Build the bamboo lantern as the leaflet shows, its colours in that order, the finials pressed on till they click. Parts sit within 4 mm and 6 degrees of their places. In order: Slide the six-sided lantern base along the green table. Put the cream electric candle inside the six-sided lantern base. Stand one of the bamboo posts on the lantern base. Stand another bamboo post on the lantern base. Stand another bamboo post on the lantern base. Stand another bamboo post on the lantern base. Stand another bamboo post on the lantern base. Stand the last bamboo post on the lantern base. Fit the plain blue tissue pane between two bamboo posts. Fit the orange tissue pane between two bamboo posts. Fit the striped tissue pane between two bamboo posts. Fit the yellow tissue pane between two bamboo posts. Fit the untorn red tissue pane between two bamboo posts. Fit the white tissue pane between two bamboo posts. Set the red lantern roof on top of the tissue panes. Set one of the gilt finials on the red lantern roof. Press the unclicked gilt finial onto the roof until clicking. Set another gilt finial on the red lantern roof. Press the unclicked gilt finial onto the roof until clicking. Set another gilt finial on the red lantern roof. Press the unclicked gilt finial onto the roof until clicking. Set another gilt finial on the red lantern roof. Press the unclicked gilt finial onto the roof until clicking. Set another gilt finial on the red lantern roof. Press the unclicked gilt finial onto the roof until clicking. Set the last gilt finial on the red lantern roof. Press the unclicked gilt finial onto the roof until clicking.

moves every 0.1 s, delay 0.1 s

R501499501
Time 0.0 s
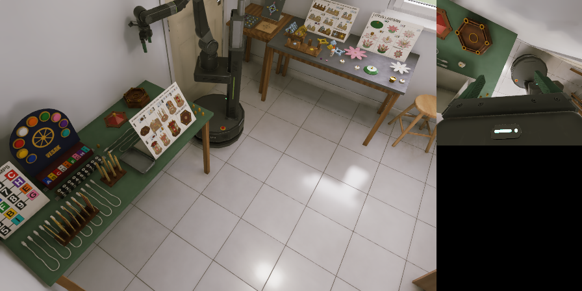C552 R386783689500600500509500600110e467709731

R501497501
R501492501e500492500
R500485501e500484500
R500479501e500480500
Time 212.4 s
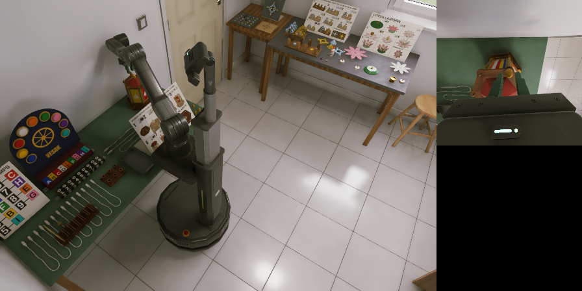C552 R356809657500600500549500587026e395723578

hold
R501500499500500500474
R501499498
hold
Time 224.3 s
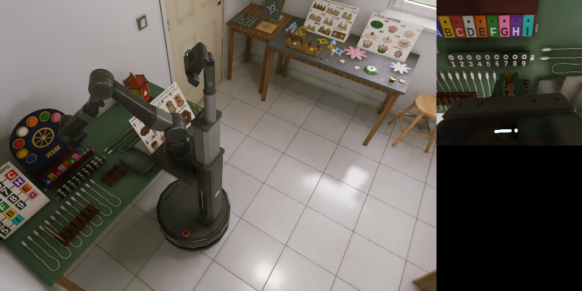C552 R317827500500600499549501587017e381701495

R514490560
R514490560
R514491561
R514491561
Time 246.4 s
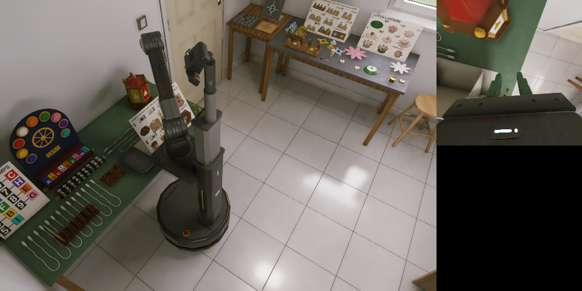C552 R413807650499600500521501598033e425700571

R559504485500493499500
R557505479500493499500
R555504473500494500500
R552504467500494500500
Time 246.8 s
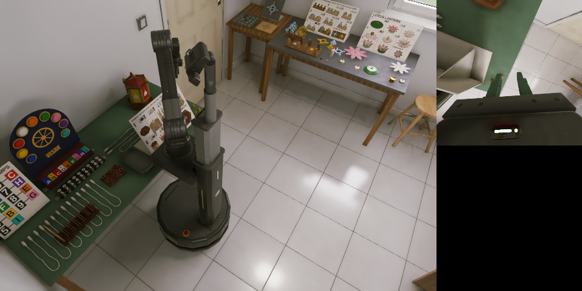C552 R440809644499600500510500599033e437697568

R549507464500493499500
R545513463500493499500
R538527468500493499500
R530540474500492499500
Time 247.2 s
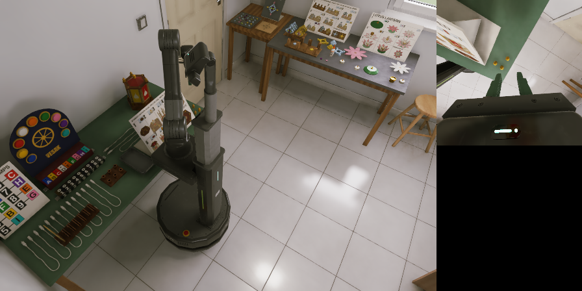C552 R462813629499600500500500600033e447692562

R520551483500493500500
R511557490500494500500
R505559495500494499500
R501556497500494499500
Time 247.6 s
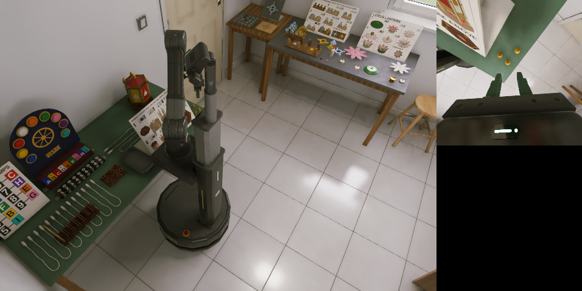C552 R472835622499600500489500599033e453699573

R500545498500496500500
R500532499501497500500
R500516499
hold
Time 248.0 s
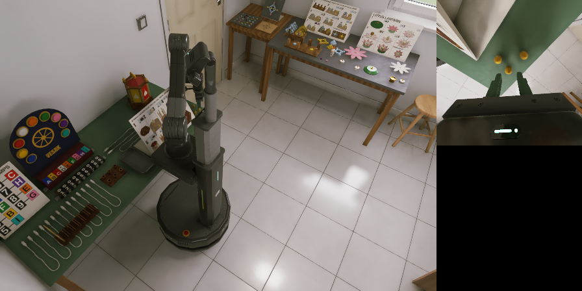C552 R472856621499600500482500598033e454713588

hold
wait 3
R500499500
hold
R499500500
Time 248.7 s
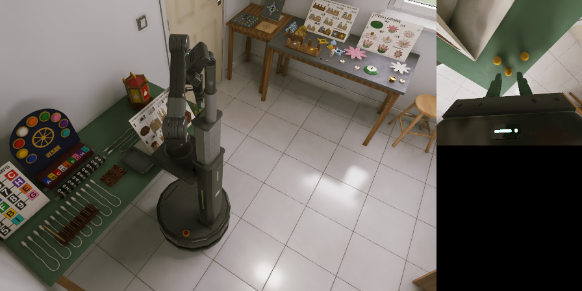C552 R472857621500600500482500598033e454713588

hold
hold
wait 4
R500507498
R501515497
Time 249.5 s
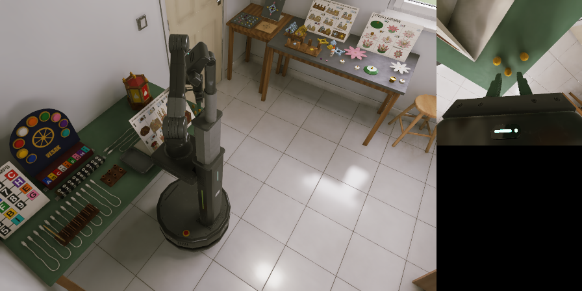C552 R472857621500600500482500598033e454713588

R501518498
R501517498
R500510498
hold
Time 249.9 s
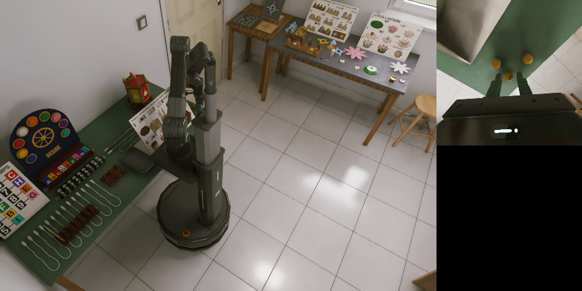C552 R473864621500600500482500598033e454719592

hold
R500499499500500500467
hold
hold
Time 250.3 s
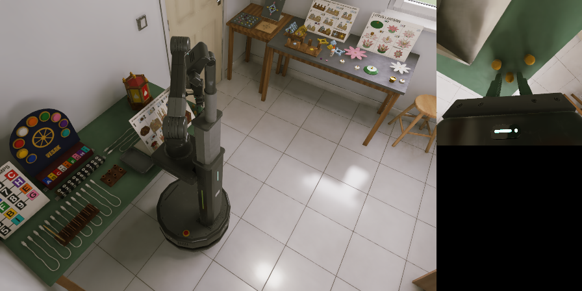C552 R473865620500600500482500598033e454719593

hold
hold
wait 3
R500489500
R500476500
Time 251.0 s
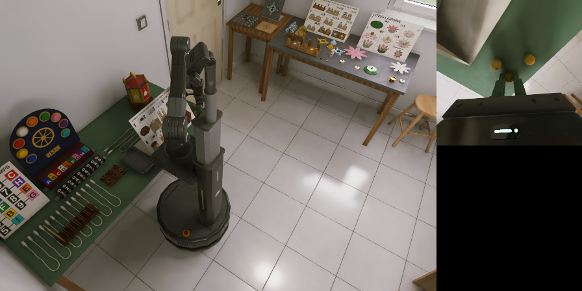C552 R473864620499600500482500598017e454718592

R500460499
R499447499
R498441499
R495440501
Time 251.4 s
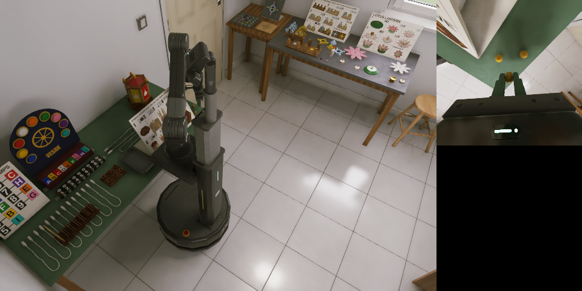C552 R472845621500600501482499598017e453703577

R488441505
R479445509
R467454515
R457464519
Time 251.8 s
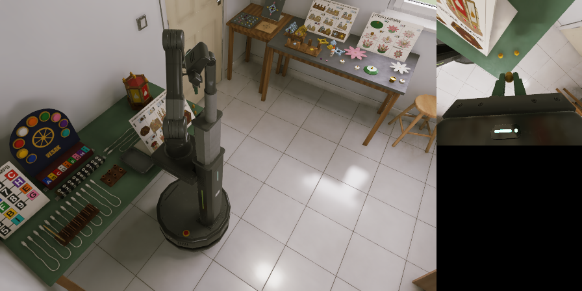C552 R465820624500600500482500598017e447692562

R450477522
R446487524
R443492522
R442492519
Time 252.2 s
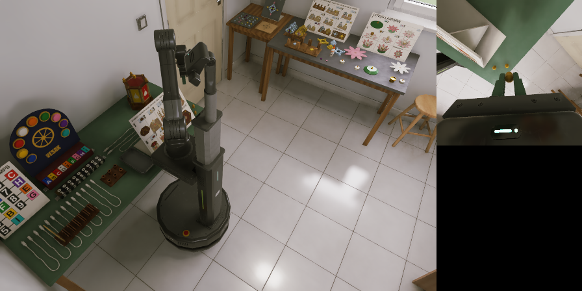C552 R443811634500600500482500598017e437693563

R441492515
R440492511
R440491506
R440491502
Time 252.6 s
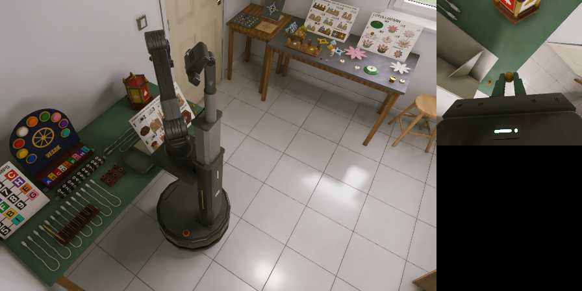C552 R420808640500600500482500598017e428695564

R440490497
R440490493
R441491488
R443491483
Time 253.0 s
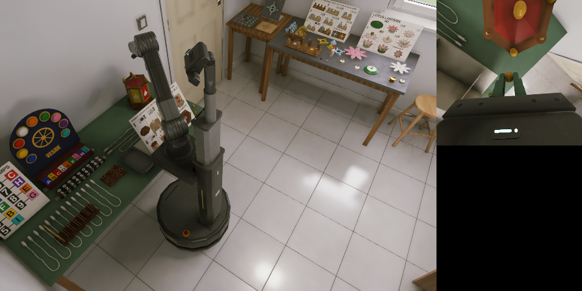C552 R389803639500600500482500598017e414698562

R444490479
R446492476
R453503477
R463514480
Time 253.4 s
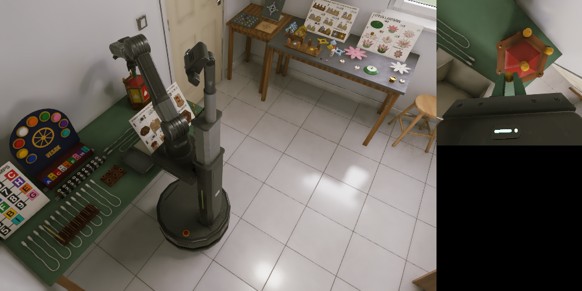C552 R367800631500600500482500598017e406699558

R478523487
R491525494
R499516498
hold
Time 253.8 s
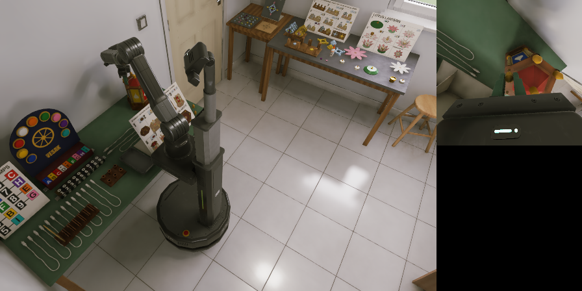C552 R356809625500600500482500598017e399703558

R501499499
hold
hold
hold
hold
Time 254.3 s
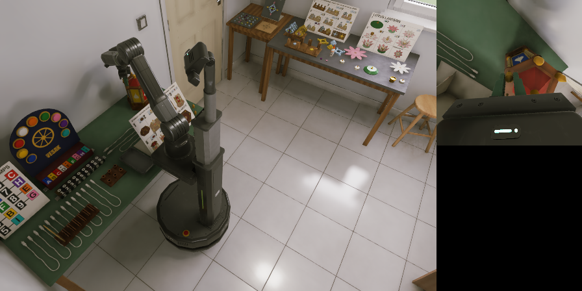C552 R356810625500600500482500598017e399703558

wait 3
R501499499
hold
hold
R502504499
R502508499
R501510499
R501509499
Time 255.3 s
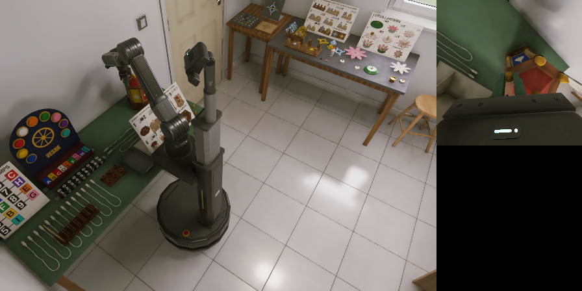C552 R356814625500600500482500598017e398704559

R501505499
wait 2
R500499499500500500510
R500499499500500500509
hold
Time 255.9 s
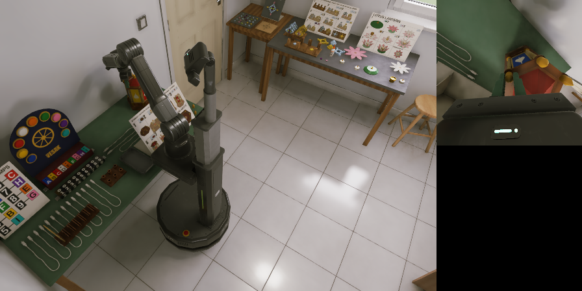C552 R356815625500600500482500598017e397705559

hold
hold
hold
R501497499
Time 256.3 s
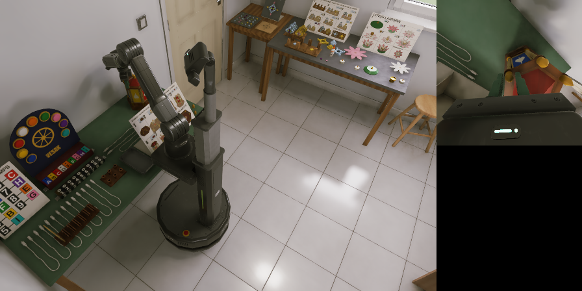C552 R356815625500600500482500598026e397705559

R501487499
R500478499
R501483499
hold
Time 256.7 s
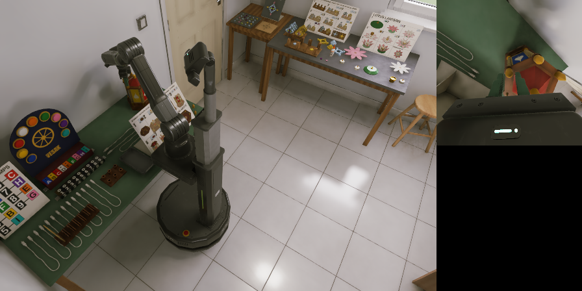C552 R356809625500600500482500598026e399703558

R500499499
R500499499500500500474
hold
hold
hold
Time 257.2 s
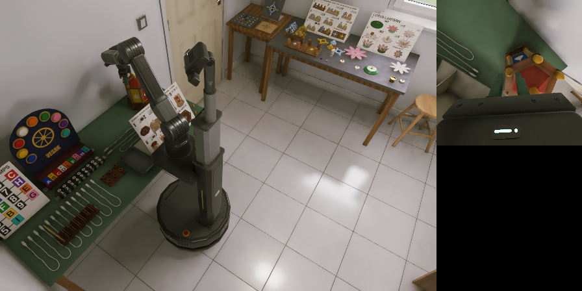C552 R356809625500600500482500598026e399702557

hold
hold
hold
R501501499
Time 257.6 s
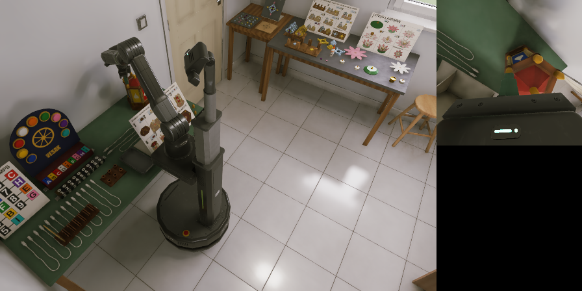C552 R356809625500600500482500598000e399702557

R500502499
R500502499
R501502499
R501502499
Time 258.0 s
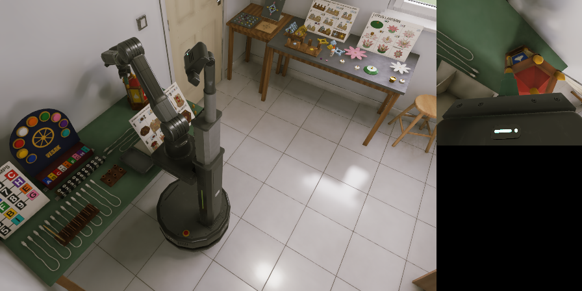C552 R356809625500600500482500598000e399703558

hold
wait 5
R501504498
R501506498
R501508499
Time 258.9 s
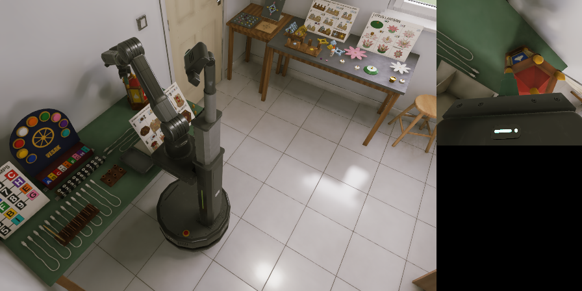C552 R356810625499600500482500598000e399703558

R501509499
R501509499
hold
hold
R501509498
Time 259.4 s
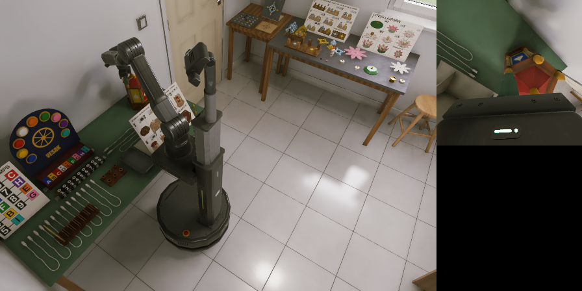C552 R356810625499600501482499598000e399703558

hold
hold
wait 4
R501500499
R503491499499500500533
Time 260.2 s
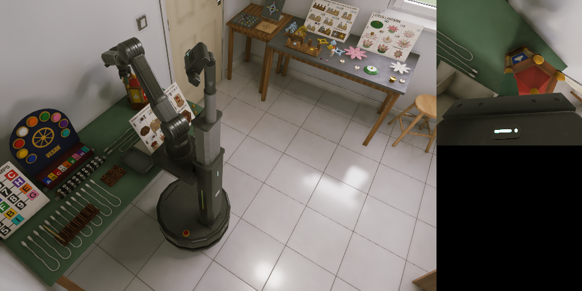C552 R357810625499600500482500598000e399703558

R514481500
R530476499500499501500
R546480500500498502500
R556486502500498503500
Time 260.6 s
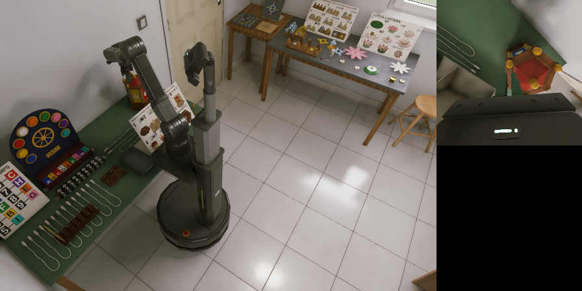C552 R365802625498600500481500598030e408696555

R561488502499498503500
R561488501499498502500
R561488501499498502500
R561488501499498502500
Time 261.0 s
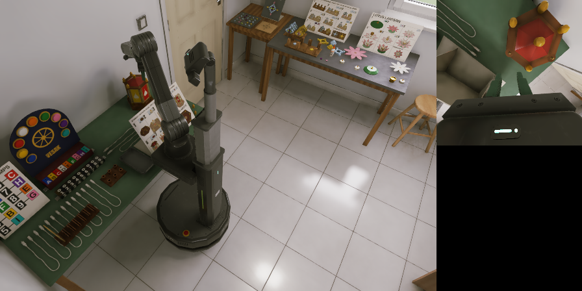C552 R389798627494600499478500598033e420691552

R561488501499498501500
R560488501500498501500
R560489501500498502500
R561489501499498502500
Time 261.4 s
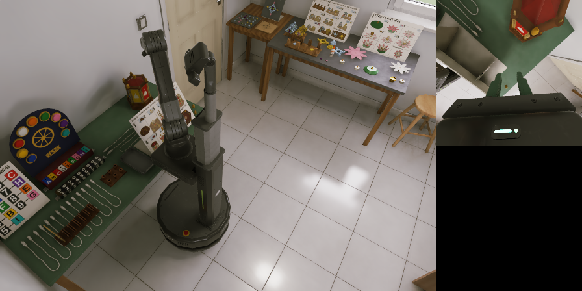C552 R416793628491600497475500597033e432687550

R561492501499498502500
R560496502499498502500
R557509501499498502500
R551525501499497503500
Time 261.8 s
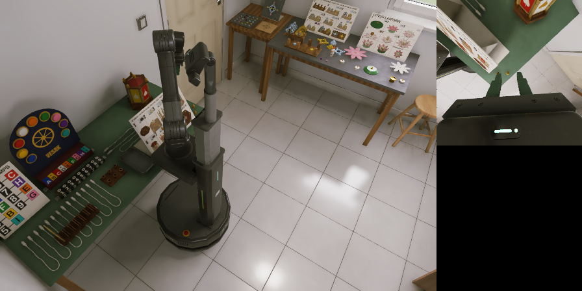C552 R443789629487599496472501596033e443686550

R537542500499497503500
R524553500499498502500
R511558499500498502500
R503561499500498502500
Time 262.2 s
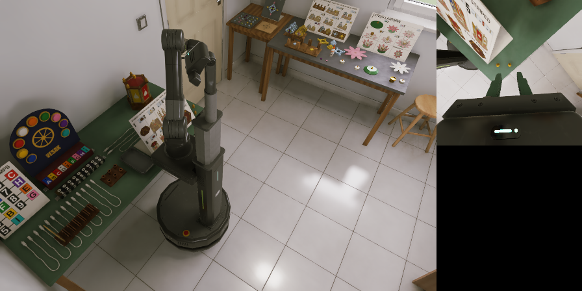C552 R461810630481598493468501595033e452695566

R500561498500498502500
R499561499500498502500
R499560499500498502500
R499557499500499502500
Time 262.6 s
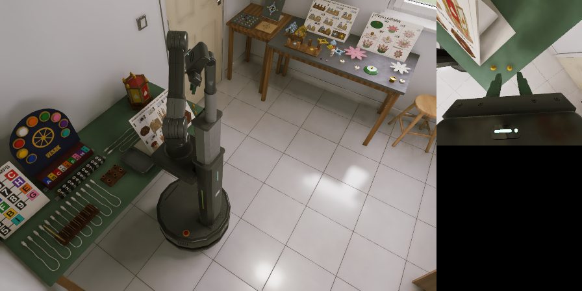C552 R461838629478597491465500594033e454708583

R499546499500499502500
R499533499500499501500
R500516499
R500504499
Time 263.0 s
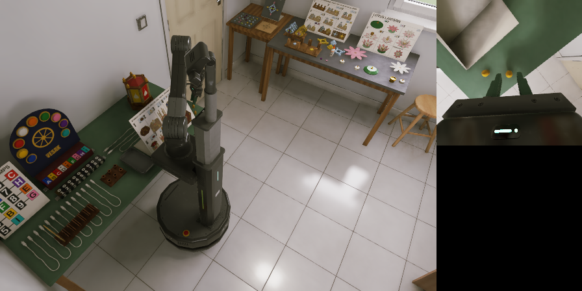C552 R461856629476597490463500593033e456719592

hold
hold
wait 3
R500507499
R500515498
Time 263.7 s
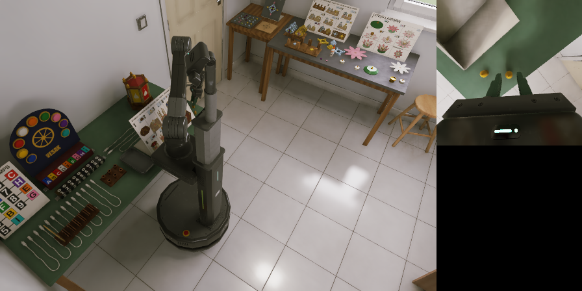C552 R461857629476597491463500593033e456719592

R500518498
R500516498
R500509499
R500503499
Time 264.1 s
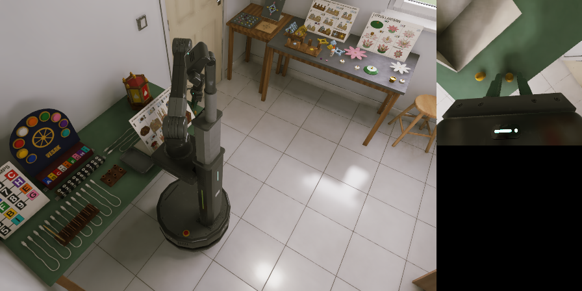C552 R461864629476597490463500593033e456724596

hold
R500499499500500500467
hold
hold
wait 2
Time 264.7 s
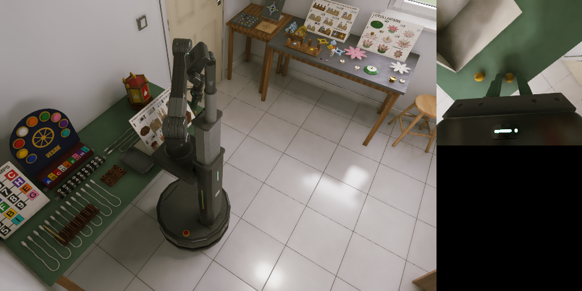C552 R461865629476597490463500593027e456725596

hold
hold
hold
R500489499
R500476499
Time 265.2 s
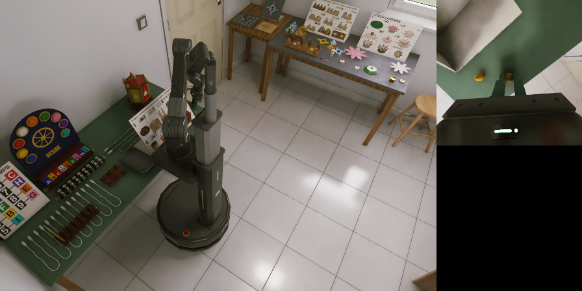C552 R461864629476597490463500593017e456725596

R500460499
R499447499
R497440500
R493440501
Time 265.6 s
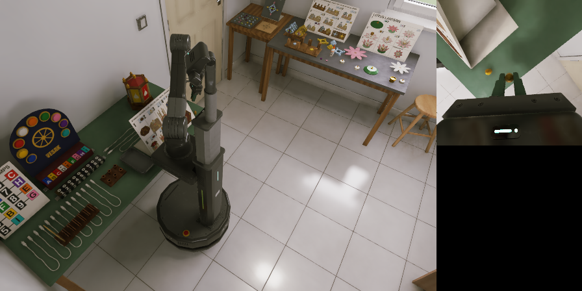C552 R461841629476597491464500593017e455709583

R484443504
R474447508
R463455512
R453466515
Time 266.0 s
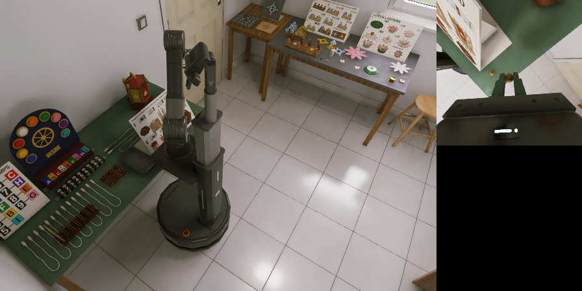C552 R450818633476597491463500593017e448698571

R447478517
R444487518
R442492518
R441493519
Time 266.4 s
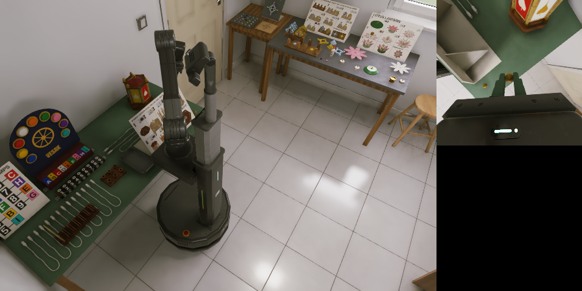C552 R425811641477597490463501593017e436699571

R441494519
R442494518
R443494518
R443494518
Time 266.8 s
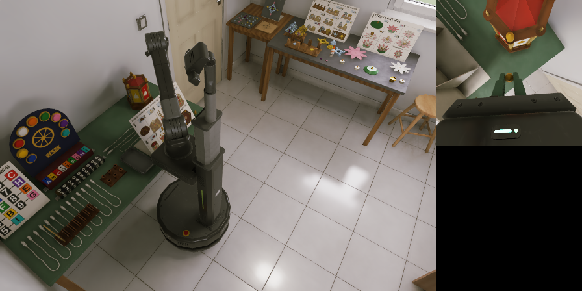C552 R399808649477597490463501593017e424704575

R443494518
R447496516
R462503511
R478509506
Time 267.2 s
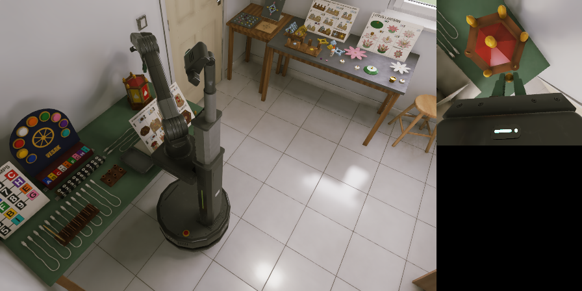C552 R378807656477597490463501593017e415711579

R491507502
hold
hold
hold
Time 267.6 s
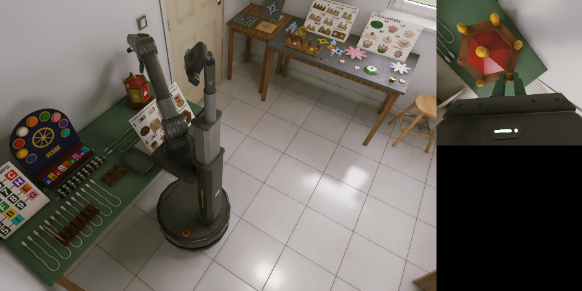C552 R374810657476597490463500593017e411715581

hold
R500499499
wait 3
R501504499
R501508499
R500510499
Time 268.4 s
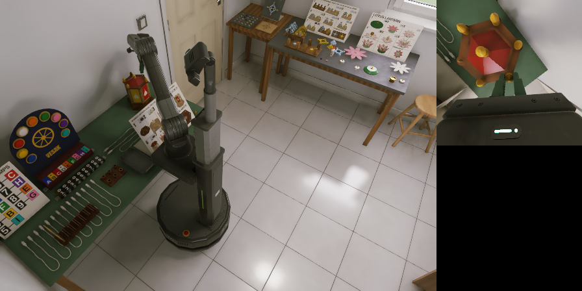C552 R374812658476597490463500593017e411716581

R500509498
R500505498
hold
hold
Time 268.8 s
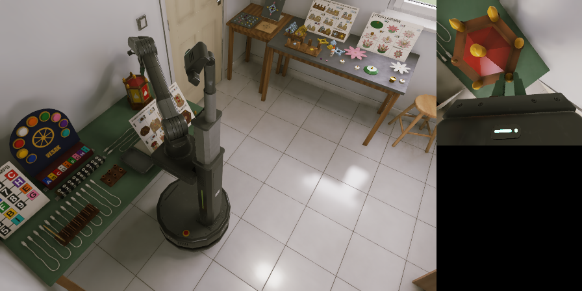C552 R374815657476597490463500593017e411717582

R500499499500500500510
R500499499500500500509
hold
hold
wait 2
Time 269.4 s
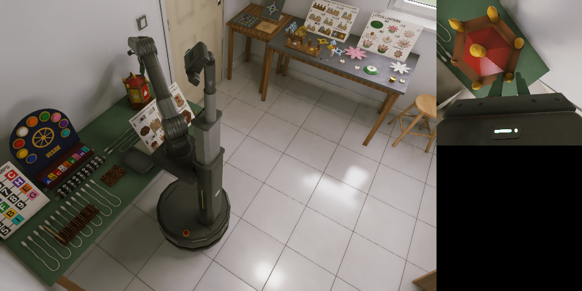C552 R374815658476597490463500593026e411717582

R501497498
R501489498
R500482499
R500483499502500497500
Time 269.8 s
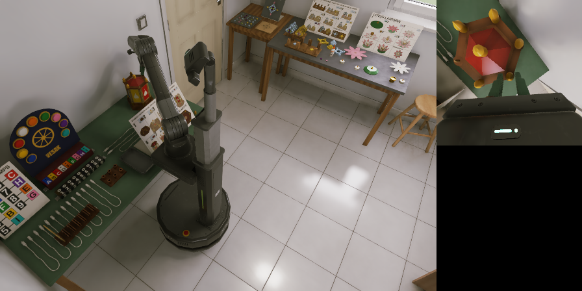C552 R374811657476597490463500593026e411715581

R500489499503500493500
R500496498505500486500
R501500499507500481474
R501501499506500486500
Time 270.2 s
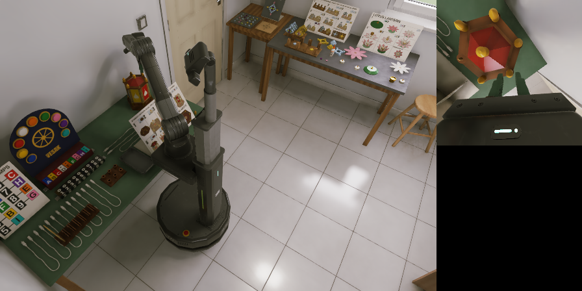C552 R374809657491600496463500593026e408714579

R501500499
hold
hold
hold
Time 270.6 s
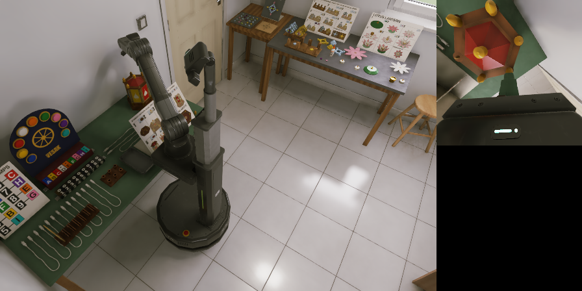C552 R375809658500600500463500593000e405715577

hold
R500500498
R500502499
R500502499
R500502499
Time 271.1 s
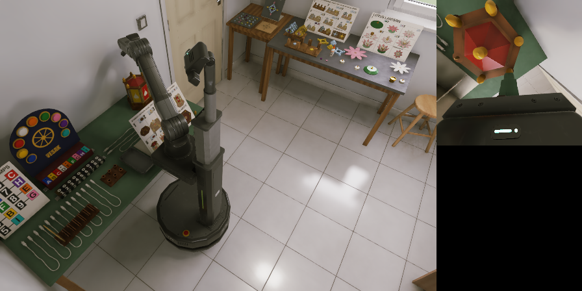C552 R374809658500600500463500593000e405715577

hold
hold
hold
R501502498
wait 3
R500504498
R500506498
R500508498
R501510499
